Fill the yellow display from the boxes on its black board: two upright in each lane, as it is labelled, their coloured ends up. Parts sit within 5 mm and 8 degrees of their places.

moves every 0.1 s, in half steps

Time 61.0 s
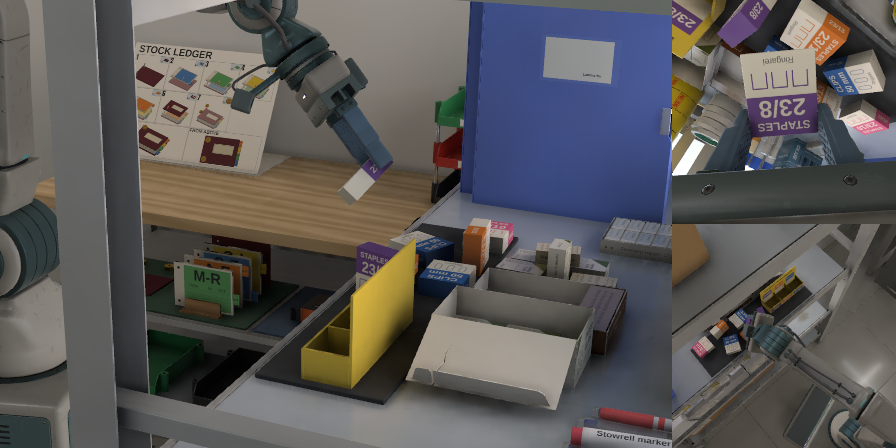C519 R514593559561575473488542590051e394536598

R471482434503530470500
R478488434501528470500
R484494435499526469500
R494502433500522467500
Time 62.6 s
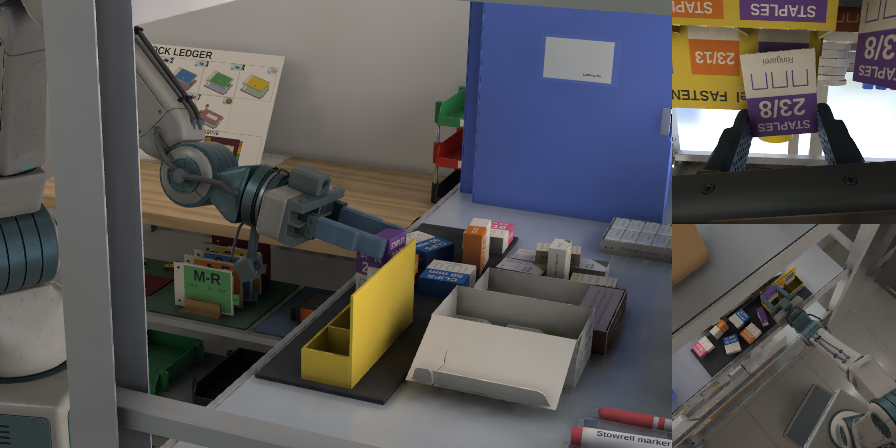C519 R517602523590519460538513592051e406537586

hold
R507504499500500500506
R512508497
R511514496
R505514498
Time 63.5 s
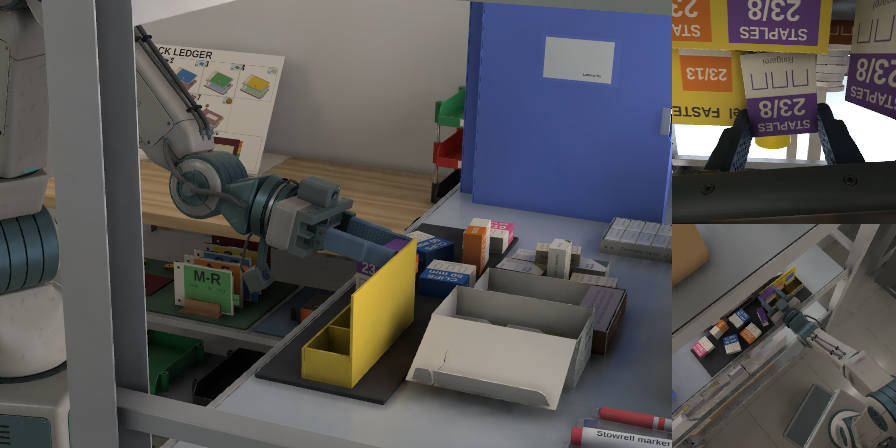C519 R519605523590519460538513592052e409538583

R498516495509500495500
R496522489517500492500
R494524489517500492500
R497522492511500494500
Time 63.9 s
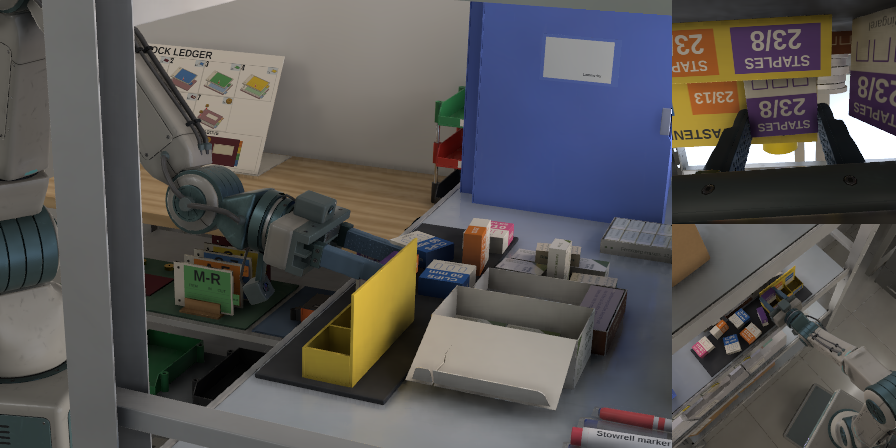C519 R519609522590518462538504592052e410539580

R498516495505500498500
R498510499
hold
R500502500
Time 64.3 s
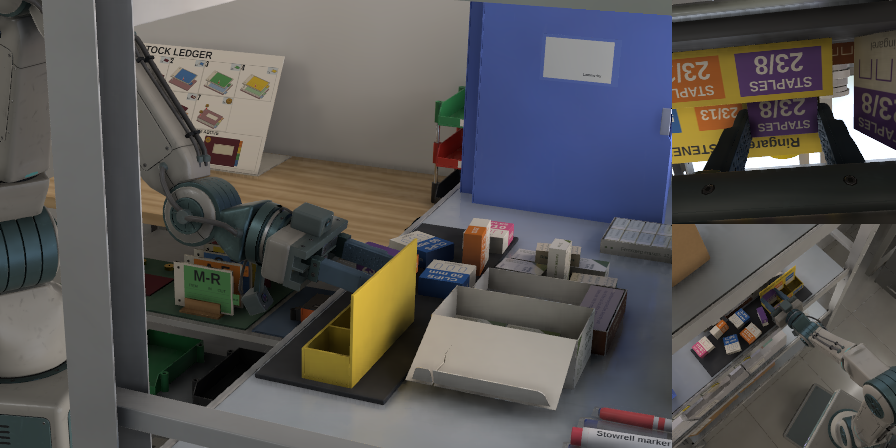C519 R518612521591519462538500592052e411539578

hold
hold
R500500500500500500510
R500500500500500500508
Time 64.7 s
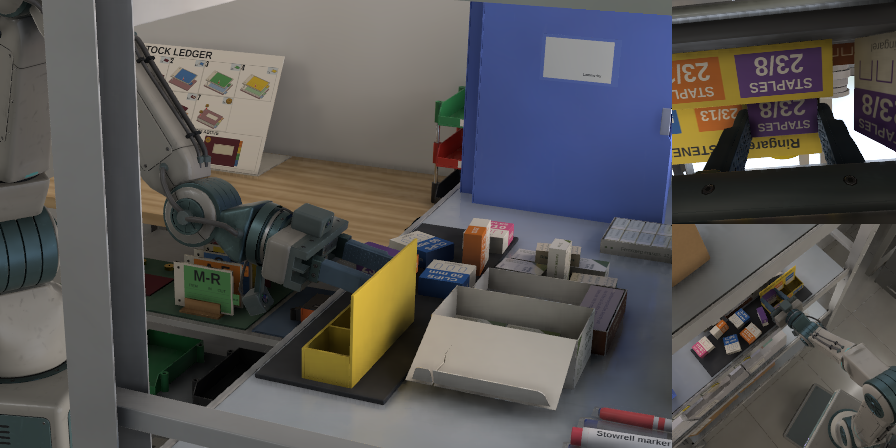C519 R518612521591519462538500592052e411539578

hold
hold
hold
hold
Re505500509
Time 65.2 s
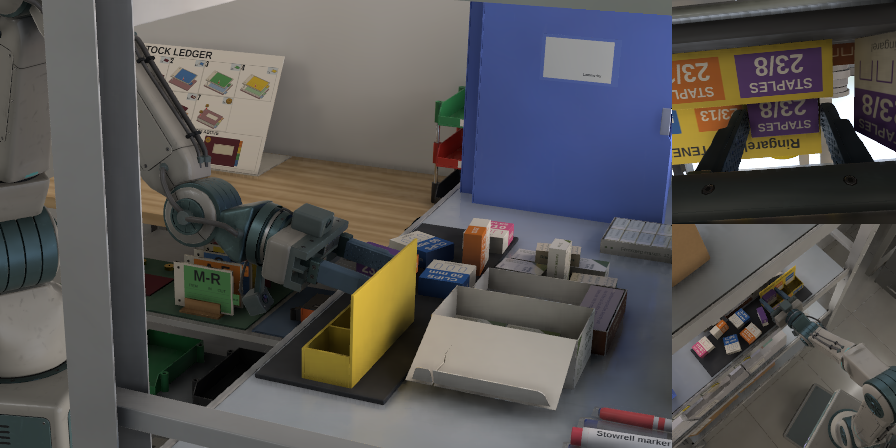C519 R518612521591519462538500592060e412539578

hold
Re509498513
hold
R491496505
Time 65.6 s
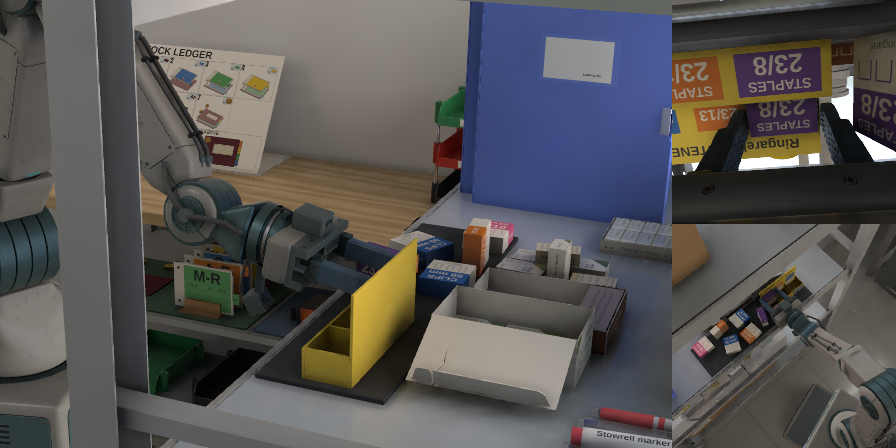C519 R518612522591519462538501592060e413539580

R473494510
R464488510496500509500
R468484507489502524500
R479480503485502533500
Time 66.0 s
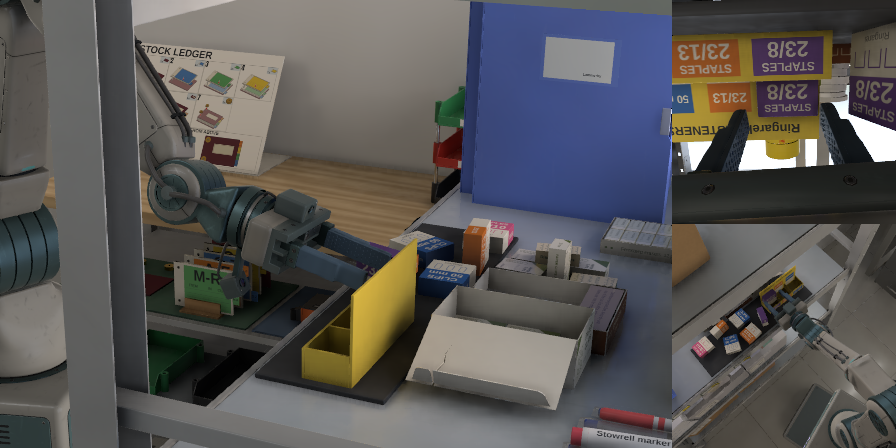C519 R512610523588526460539509592060e407537586

R490476507483502536500
R500474509482502538500
R508472511484502539500
R512478512489500532500
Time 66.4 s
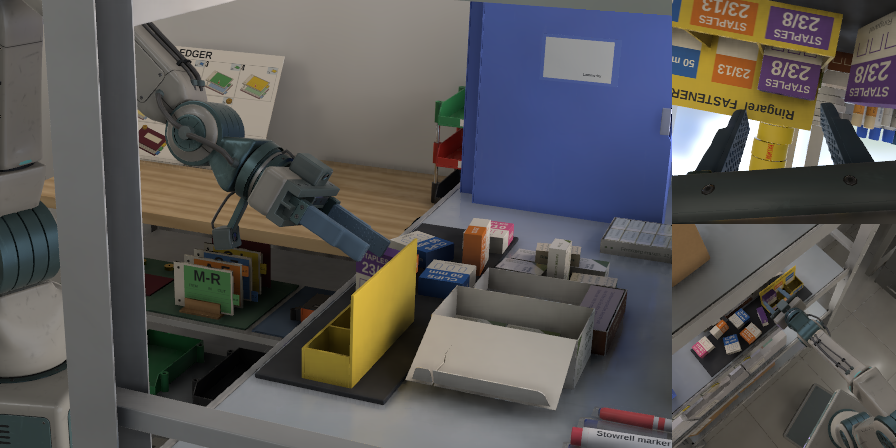C519 R512604525578543455535529589060e401536592

R509486509496498522500
R505492503498498514500
R504494497499498513500
R505494503499496511500
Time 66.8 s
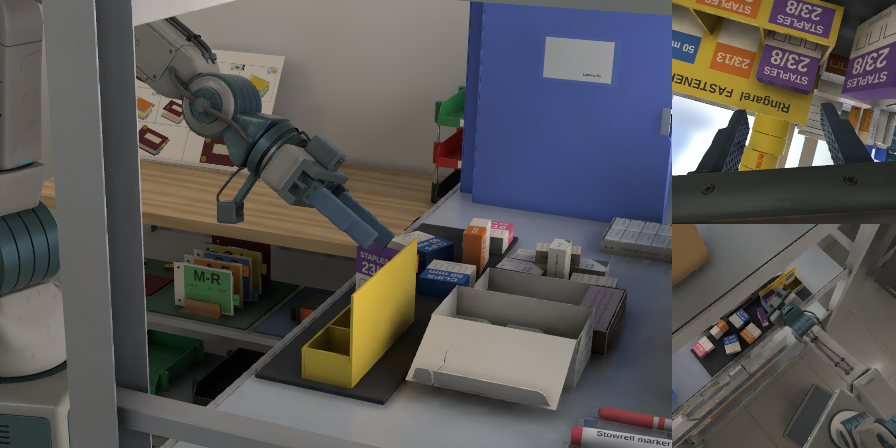C519 R514603525574551456530534589060e401536593

R508494506502494510500
R506494505501494512507
R505494503503488512500
R505494503503484512500
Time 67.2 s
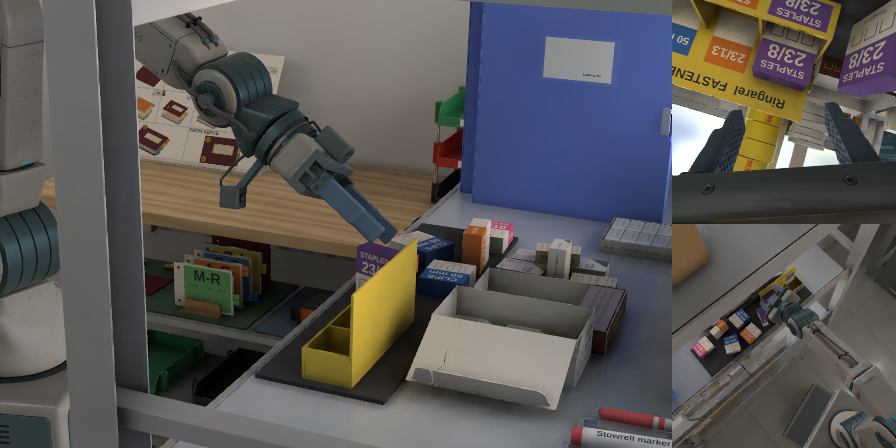C519 R515601526571558460522535591067e402536592

R506494505505480513500
R506494507505478513500
R503496508507470514500
R502500510508464515500e521504488
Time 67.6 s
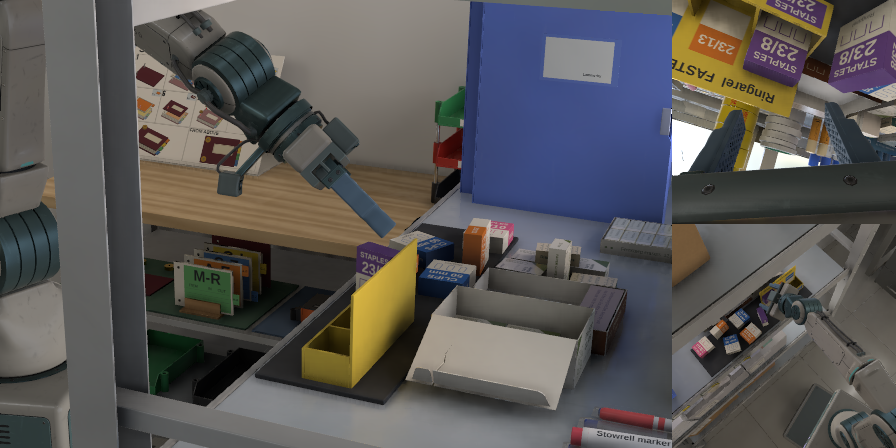C519 R516601527571566475502533594067e404536590

R499502513509462513500
R497504521511458514500
R490504517509460513500
R487508514508462515500
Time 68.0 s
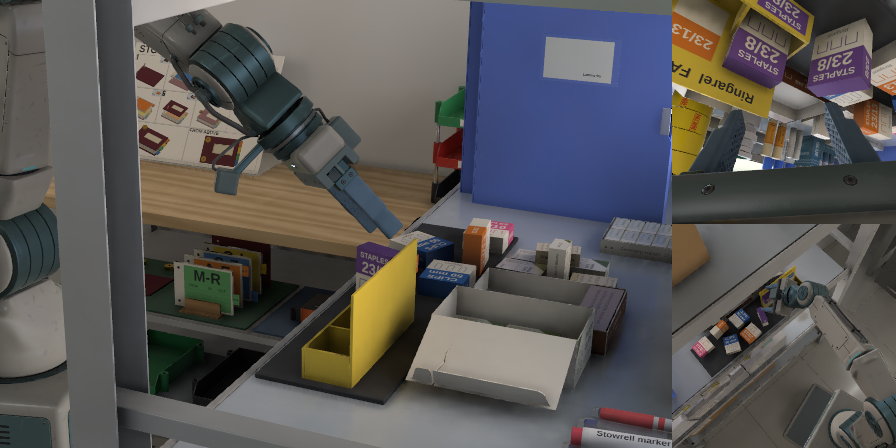C519 R514602530567574499474525593067e408537587

R487510518508462515500
R489510519511462514500
R489510519511462514500
R492510518511464514500
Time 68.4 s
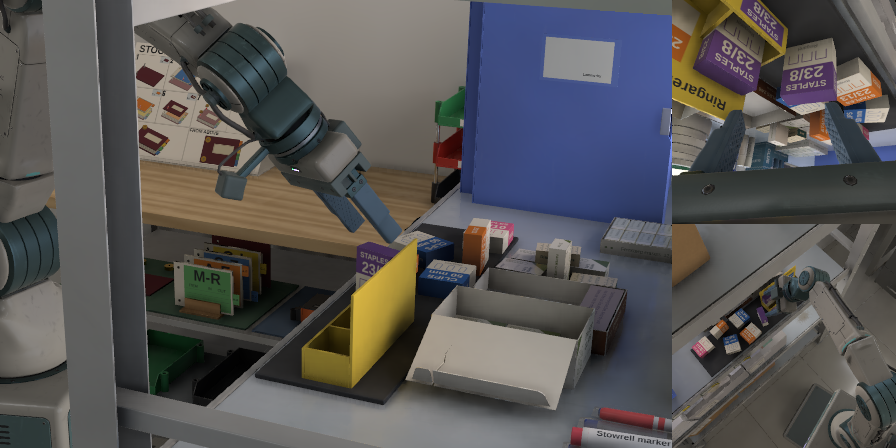C519 R512604534557580522448514584067e415539582

R494510517509464513500
R496510514509464513500
R498510510509464513500
R499508506508472511500
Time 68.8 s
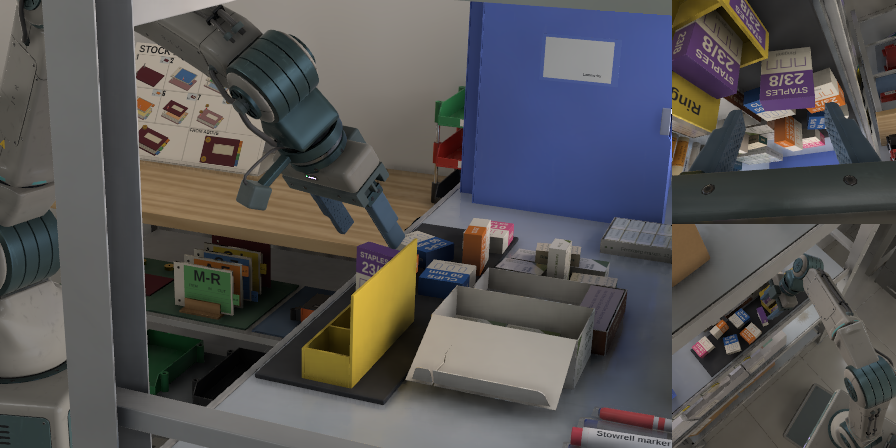C519 R511606537541582539428503569067e423543575

R501504503506482507500
R501500503503492504500
hold
hold
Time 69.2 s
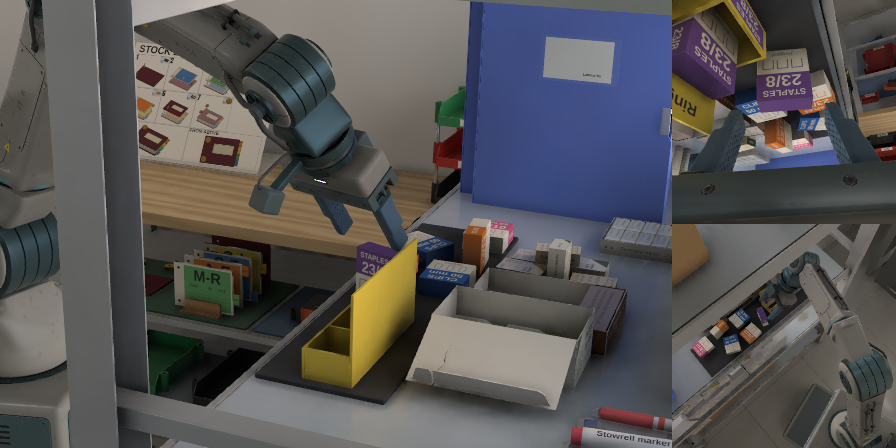C519 R512606537537582543424500565067e427545573

hold
R502516505
R507530512
R510536516499502502500
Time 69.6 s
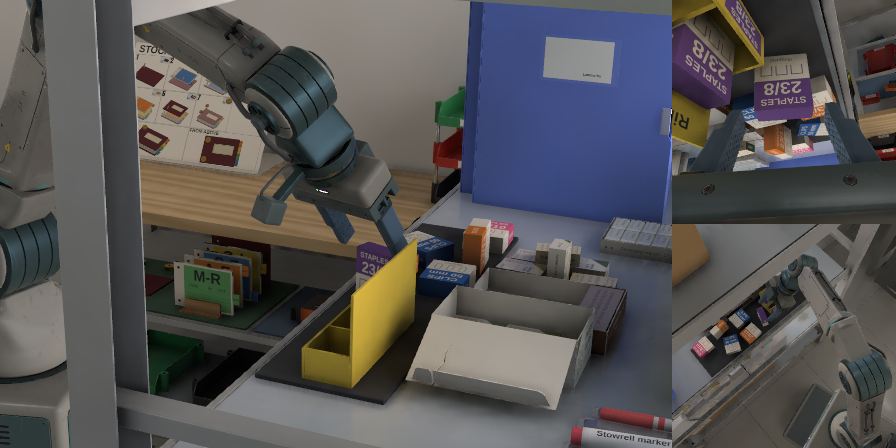C519 R512609538537582543424500565067e427545573

R511528514
R508518511
R505510504
hold
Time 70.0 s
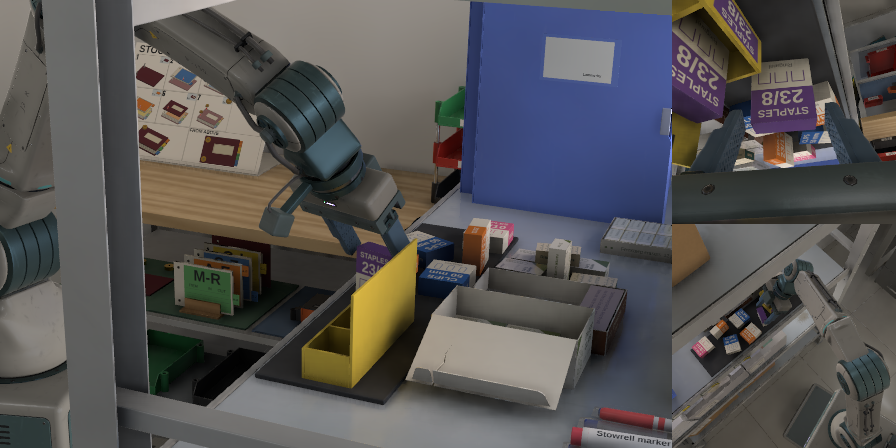C519 R514614541537583542425500566067e428545573

hold
R499500502500500500494
hold
R500500500500500500494
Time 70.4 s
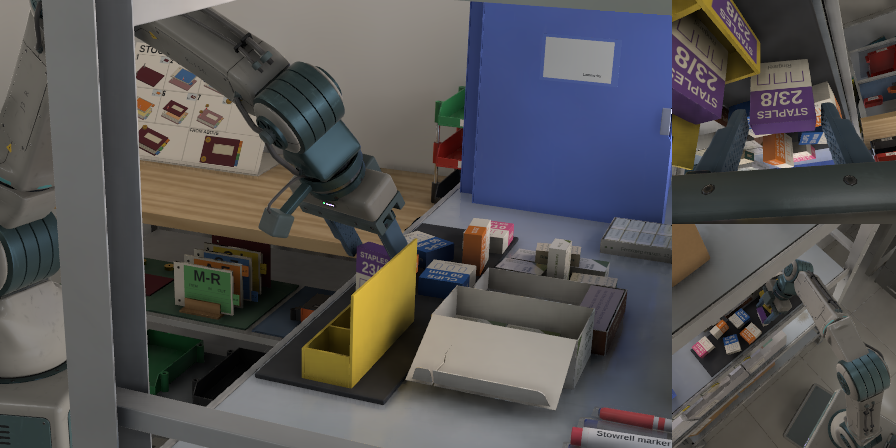C519 R514614541537583542425500566055e428545573

hold
R500500500500500500494
hold
R500496500
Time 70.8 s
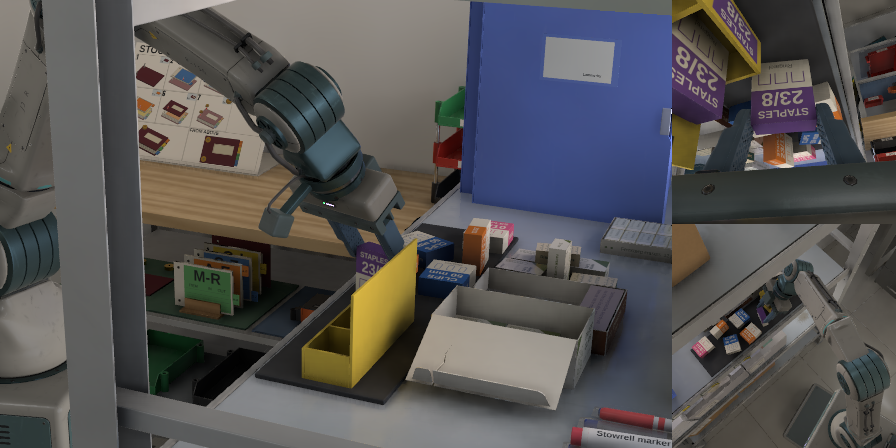C519 R514614541537583542425500566052e428545573

R500486500
R500474500498500499494
R499466502495506497500
R498466504492512494500
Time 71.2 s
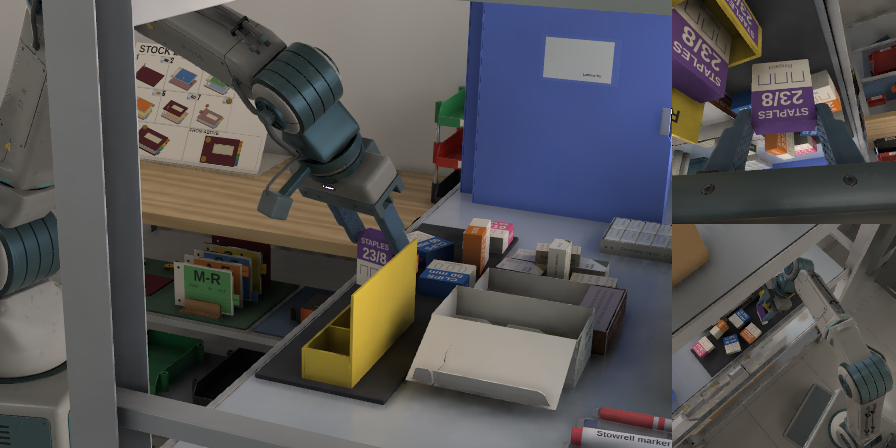C519 R514609541539583539426502568051e426544574

R495472506489524495500
R492476507487534494500
R489480508490538498500
R483484508495540502500
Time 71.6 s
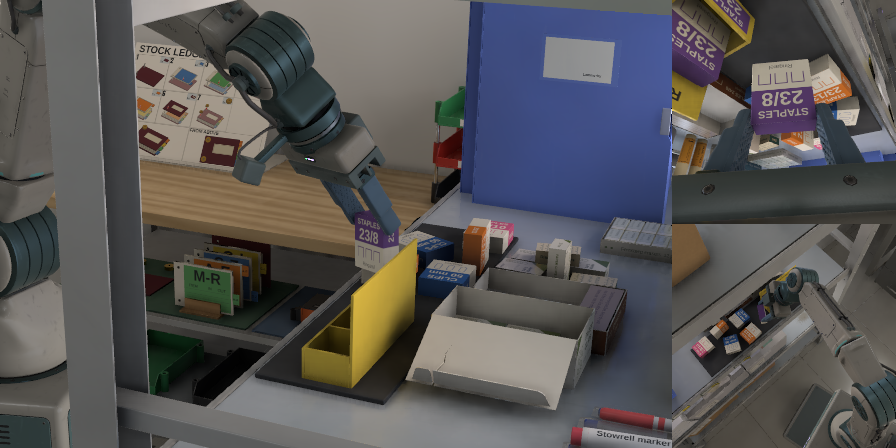C519 R513604542548584525441510580051e417540582

R479488503498540508500
R476488500499540511500
R474488494499538513500
R475488488499538513500
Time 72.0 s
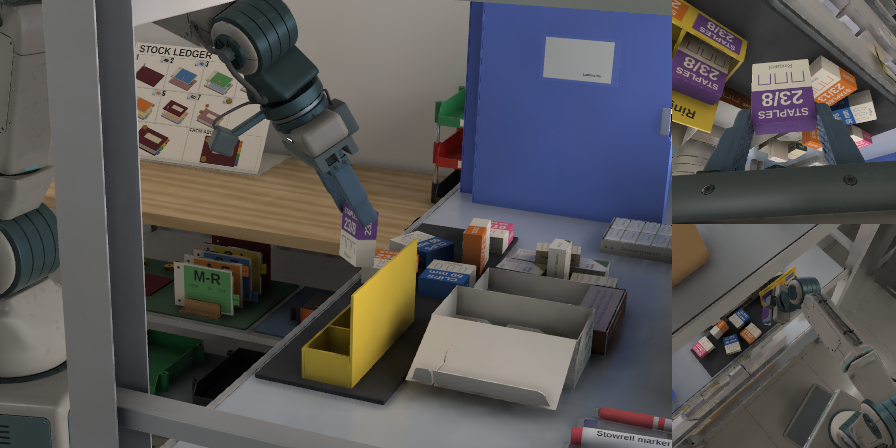C519 R508602542548587510465508593051e409538588

R475492484498540510500
R476496480497540507500
R478498476495540506500
R481498474496540505500
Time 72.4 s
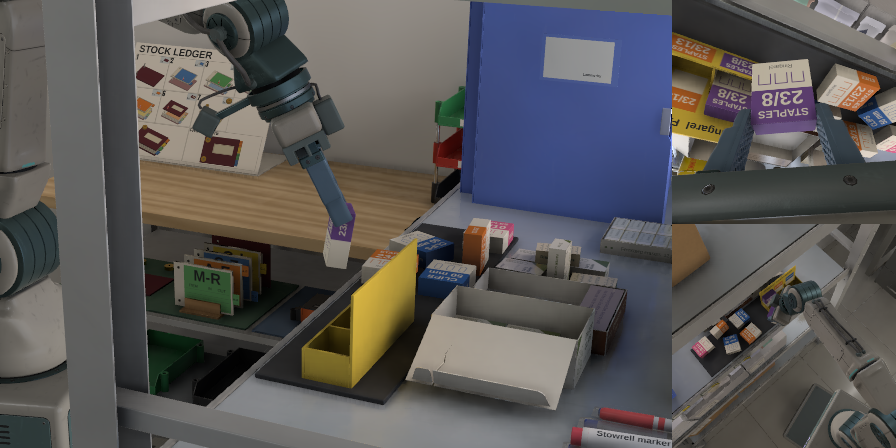C519 R503600538543590496492509599051e405537590

R484500473496540500500
R488502474494540495500
R492504474493538490500
R498506475493536486500
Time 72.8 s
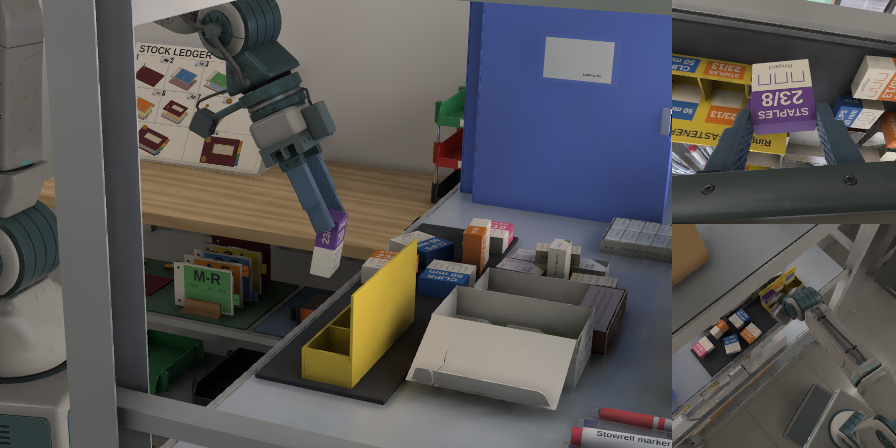C519 R501601533543588480520512597051e402536592

R507504477493530481500
R514502480493524481500
R513502486495514487500
hold
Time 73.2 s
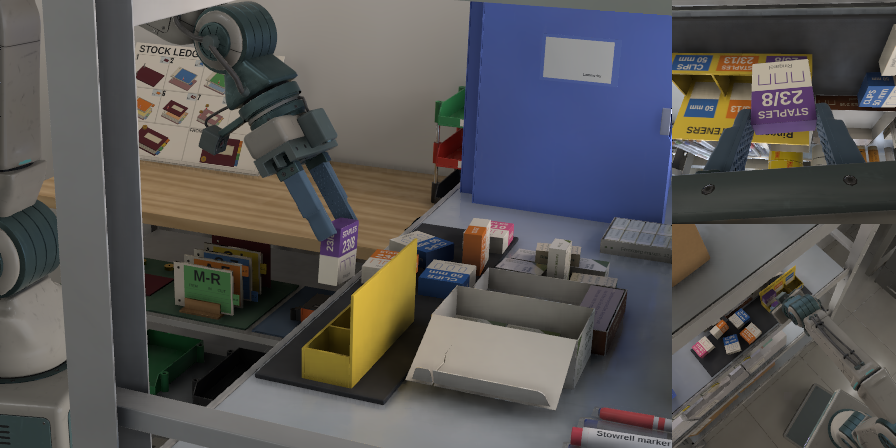C519 R503602529548582469538513592051e400536593

R501500498499502497500
hold
hold
hold
R531502486502500501506
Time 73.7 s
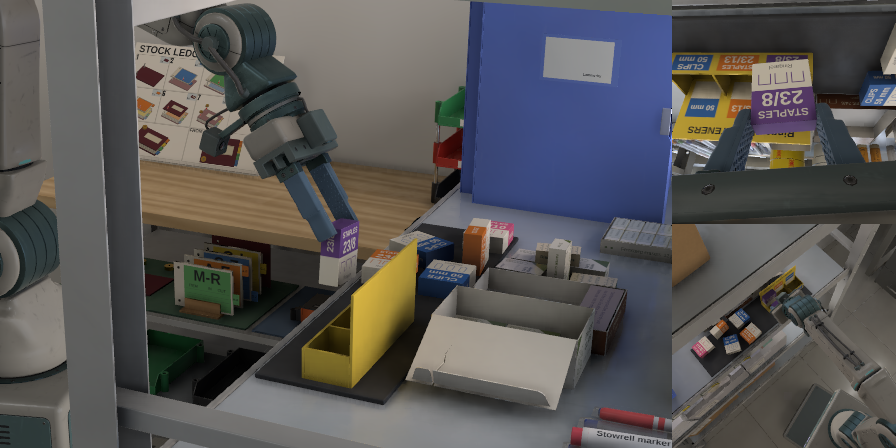C519 R503602529549581468539513591051e400536593

R558506476501502503500
R556510475
R531510486
R506508496
